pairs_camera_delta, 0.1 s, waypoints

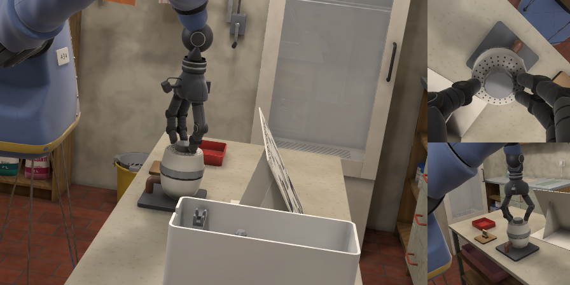R -70 -7 1804, -12 95 30, -50 -32 81, 53, tips 0 -39 177, 15 37 178, -15 37 178. Camera 1493, 11 -95 -30

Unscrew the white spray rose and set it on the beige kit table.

position x=-1 y=-1 z=+0 rotation rx=-3.9 ry=+32.6 rz=+10.3 grip=+1 thumb thumb_x=+0 thumb_y=+0 thumb_z=+0 index index_x=+0 index_y=+0 index_z=+0 middle middle_x=+0 middle_y=+0 middle_z=+0
